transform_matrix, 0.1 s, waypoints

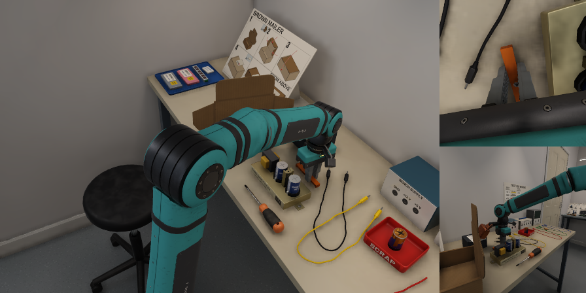R 520 428 817, 0 0 -100, -93 -36 0, 15. Base. Camera 160 -434 1703, 6 76 -65, 100 -8 0
matrix: 0.364 -0.931 0.001 0.520 -0.931 -0.364 -0.002 0.428 0.002 0.000 -1.000 0.817; gripper: 0.015
base: 0.000 0.000 0.000

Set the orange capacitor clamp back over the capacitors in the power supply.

matrix: 0.356 -0.935 0.002 0.520 -0.935 -0.356 0.000 0.427 0.001 -0.002 -1.000 0.817; gripper: 0.000
